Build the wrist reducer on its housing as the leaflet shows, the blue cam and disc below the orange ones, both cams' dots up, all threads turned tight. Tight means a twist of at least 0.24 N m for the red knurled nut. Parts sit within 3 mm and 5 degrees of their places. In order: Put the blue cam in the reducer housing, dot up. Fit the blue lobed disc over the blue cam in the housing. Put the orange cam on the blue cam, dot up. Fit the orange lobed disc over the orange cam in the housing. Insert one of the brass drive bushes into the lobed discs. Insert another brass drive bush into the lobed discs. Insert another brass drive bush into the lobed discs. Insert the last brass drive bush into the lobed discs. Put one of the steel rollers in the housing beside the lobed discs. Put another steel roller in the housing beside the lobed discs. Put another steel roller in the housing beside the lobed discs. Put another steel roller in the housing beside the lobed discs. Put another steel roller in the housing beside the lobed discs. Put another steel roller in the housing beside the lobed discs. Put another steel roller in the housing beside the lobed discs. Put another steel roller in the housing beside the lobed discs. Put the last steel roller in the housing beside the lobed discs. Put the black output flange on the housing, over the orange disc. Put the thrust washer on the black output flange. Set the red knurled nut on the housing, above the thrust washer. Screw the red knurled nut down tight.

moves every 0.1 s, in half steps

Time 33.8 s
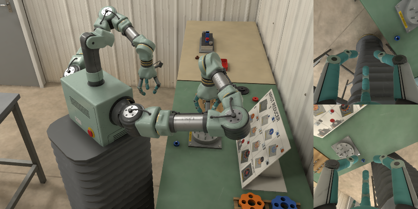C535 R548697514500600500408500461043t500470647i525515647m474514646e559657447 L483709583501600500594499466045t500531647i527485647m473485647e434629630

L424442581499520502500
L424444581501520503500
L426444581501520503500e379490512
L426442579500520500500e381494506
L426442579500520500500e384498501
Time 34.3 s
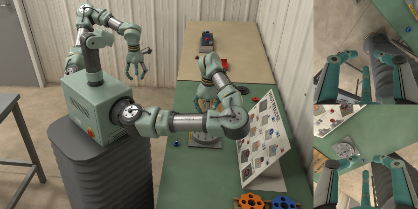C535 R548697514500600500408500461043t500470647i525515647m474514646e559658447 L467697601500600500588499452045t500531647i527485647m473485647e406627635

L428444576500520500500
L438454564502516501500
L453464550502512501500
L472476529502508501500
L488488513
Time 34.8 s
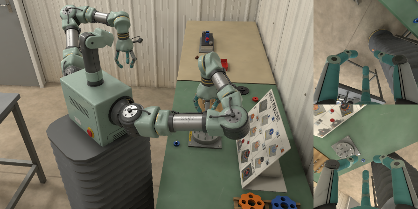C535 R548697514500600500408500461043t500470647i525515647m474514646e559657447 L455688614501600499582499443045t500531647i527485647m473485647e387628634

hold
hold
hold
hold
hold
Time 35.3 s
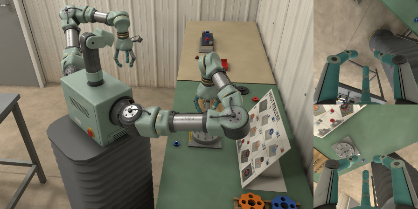C535 R548697514500600500408500461043t500470647i525515647m474514646e559657447 L455688615501600500582499442045t500531647i527485647m473485647e387628634

R489514507t500501500
R480534517
R465562531
R456582540
R449596547
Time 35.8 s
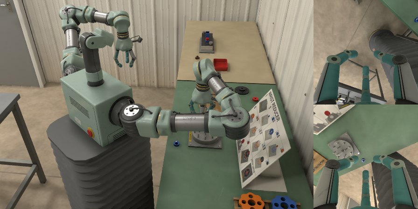C535 R543708519500600500408500460042t500471647i525515647m474514646e562662452 L455688615501600500582499442045t500531647i527485647m473485647e387628634

R447602548
R445602547
R445604547e514558574
R445604547
R445604547
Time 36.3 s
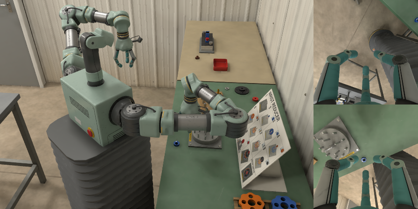C535 R532731530500600500408500460042t500471647i525515647m474514646e565674467 L455688615501600500582499442045t500531647i527485647m473485647e387628634

R444604549502502501500
R445602547
R447600546
R451594543
R459578537
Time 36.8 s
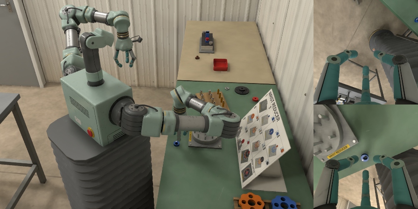C535 R520753541500600500408500461042t500471647i525515647m474514646e564690484 L455688615501600500582499442045t500531647i527485647m473485647e387628634

R468558528
R481532515
hold
R498502499500500500500
hold
hold
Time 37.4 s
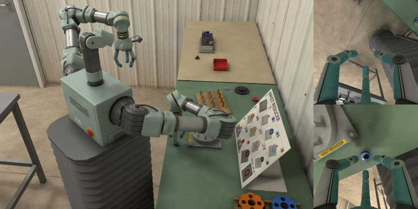C535 R517759544500600500408500461042t500471647i525515647m474514646e561697489 L455688615501600500582499442045t500531647i527485647m473485647e387628634

R501510496
R503524497500502500500
R501536496
R501536496
R499532497
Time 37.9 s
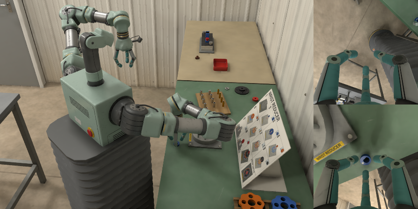C535 R518765543500600499407499462042t500471647i525515647m474514646e561700488 L455688615501600500582499442045t500531647i527485647m473485647e387628634

R501524498t500504500i496498500m503498500
R499514497t500505500m504498500
R499504497501498498500t500505500i496497500m504498500
Rt500505500i496497500m504498500
Rt500505500i496497500m504498500
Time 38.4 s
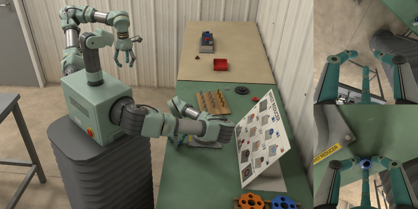C535 R518768543500600500408500462032t500477647i521512647m479512646e560702488 L455688615501600500582499442045t500531647i527485647m473485647e387628634

R501498498500498500500t500505500i496498500m504498500
Rt500501500i499500500m501500500
Rt500504498i494497497m505497498
R499494497502498501500t500508496i489493494m511494495
R501478498t500511495i486491493m514492493
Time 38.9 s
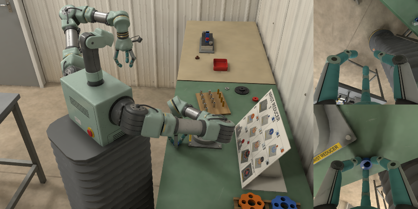C535 R518768543500600500408500461027t500480647i518511646m480511647e560702488 L455688615501600500582499442045t500531647i527485647m473485647e387628634

R503456499m514492493
R511440504500500500500
R518436504498496499500
R521450507500476500500i486493494
R518466504500454500500
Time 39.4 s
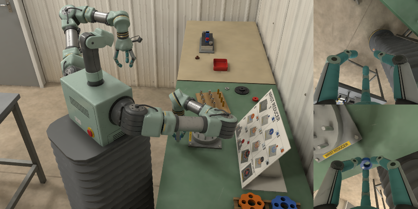C535 R521757544500600500410500457026t500480646i518510646m481511646e562694488 L455688615501600500582499442045t500531647i527485647m473485647e387628634

R516478503500438500500
R518480504500432500500
R523478505500430500500
R529476507500430500500
R531474508500430500500
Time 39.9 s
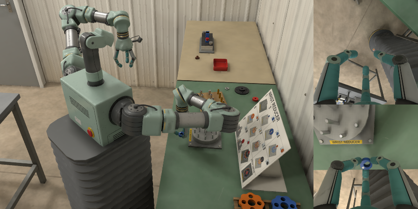C535 R525753546500600500441500419026t500480646i518510646m481511646e564686488 L455688615501600500582499442045t500531647i527485647m473485647e387628634

R531472508500432500500
R531472508500432500500
R531472508500430500500
R533474508500430500500
R533474508500430500500
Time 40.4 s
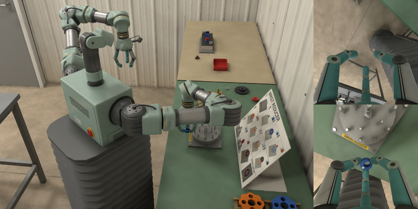C535 R532748548500600500489500401026t500480646i518510646m481511646e565677487 L455688615501600500582499442045t500531647i527485647m473485647e387628634

R533474508500430500500
R531472508500430500500
R531474508500430500500
R530474510502430501500
R530474510502430501500
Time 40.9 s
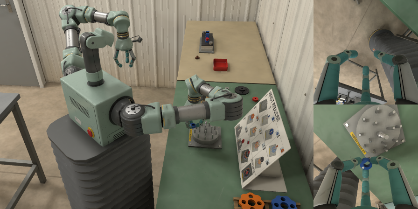C535 R540743550500600499540500408026t500480646i518510646m481511646e565669486 L455688615501600500582499442045t500531647i527485647m473485647e387628634

R530472510503430499500
R531472508501432498500
R533472508501432498500
R531474508500430500500
R531474508500430500500
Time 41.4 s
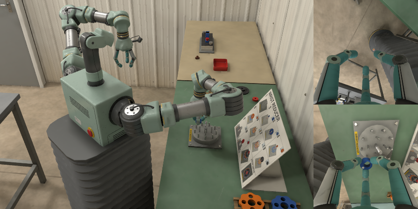C535 R547738552500600500580500440026t500480646i518510646m481511646e564663486 L455688615501600500582499442045t500531647i527485647m473485647e387628634

R529476507500430500500
R527478507500430500500
R523482505500430500500
R520486504500432500500
R520496504501442498500
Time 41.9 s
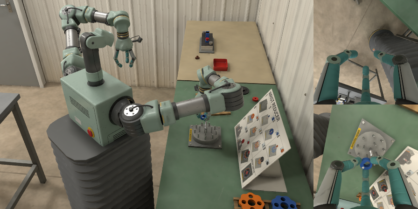C535 R553734554500600500599500488026t500480646i518510646m481511646e563658486 L455688615501600500582499442045t500531647i527485647m473485647e387628634

R523506505501456498500
R520522504500474500500
R514534502
R506528500
hold
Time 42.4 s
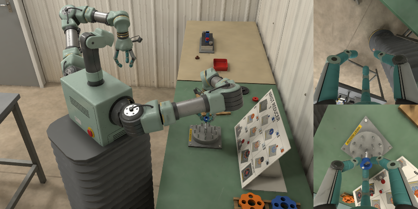C535 R557738555499600500600501509026t500480646i518510646m481511646e564660487 L455688615501600500582499442045t500531647i527485647m473485647e387628634

R499502497
hold
hold
R498496499
hold
